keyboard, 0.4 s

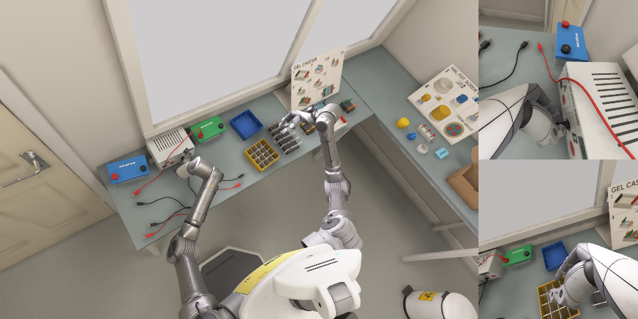R 391 1003 640, -59 70 -40, -13 41 90, 10, tips 15 32 134, 16 69 135, 7 47 80, -11 43 72. L -53 1204 529, 1 66 75, 66 -57 49, 0, tips 17 -40 133, 17 -62 135, 7 -48 68, -11 -46 60. Base. Camera 2029, 17 89 42, 98 -18 0

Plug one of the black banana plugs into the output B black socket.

R> a1 f1 w1 L> d6 f1 s9 thumb -5 40 21 index -9 -41 25
